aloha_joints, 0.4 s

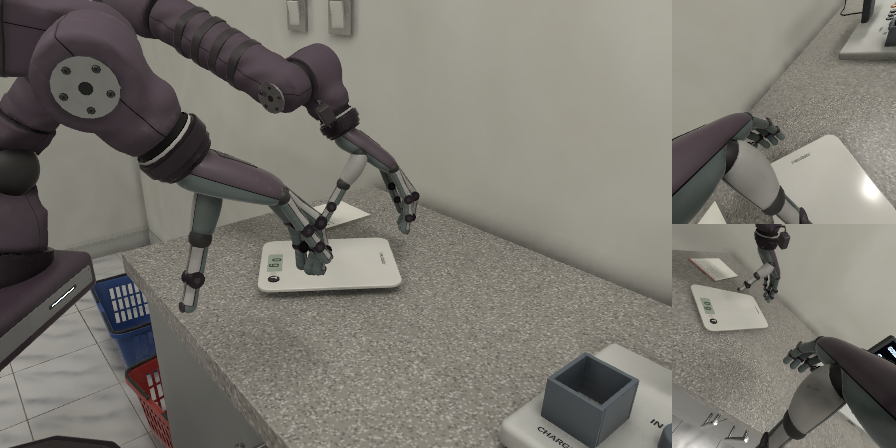R joints 19 17 36 98 -19 38 -26, 633 -173 1018, 8 -4 -100, 72 69 3, 114, tips 15 -24 137, 21 110 141, 4 109 141, -13 110 136, -28 111 118. L joints -14 34 -3 85 -34 37 47, 723 158 948, -9 -20 -97, -96 -23 14, 114, tips 15 24 137, 21 -109 141, 4 -109 141, -13 -110 136, -28 -111 118. Torso joints 432. Camera 793 -641 1292, -13 91 -40, 99 14 -1
[-0.239, 0.598, -0.057, 1.488, -0.596, 0.651, 0.816, 1.00, 0.015, 0.024, 0.137, 0.021, -0.109, 0.141, 0.004, -0.109, 0.141, -0.013, -0.110, 0.136, -0.028, -0.111, 0.118, 0.323, 0.305, 0.624, 1.706, -0.328, 0.668, -0.456, 1.00, 0.015, -0.024, 0.137, 0.021, 0.110, 0.141, 0.004, 0.109, 0.141, -0.013, 0.110, 0.136, -0.028, 0.111, 0.118, 0.432]

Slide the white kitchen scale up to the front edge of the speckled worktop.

[-0.237, 0.607, -0.071, 1.514, -0.603, 0.614, 0.826, 1.00, 0.015, 0.024, 0.137, 0.021, -0.109, 0.141, 0.004, -0.109, 0.141, -0.013, -0.110, 0.136, -0.028, -0.111, 0.118, 0.323, 0.305, 0.624, 1.706, -0.328, 0.667, -0.455, 1.00, 0.015, -0.024, 0.137, 0.021, 0.110, 0.141, 0.004, 0.109, 0.141, -0.013, 0.110, 0.136, -0.028, 0.111, 0.118, 0.432]
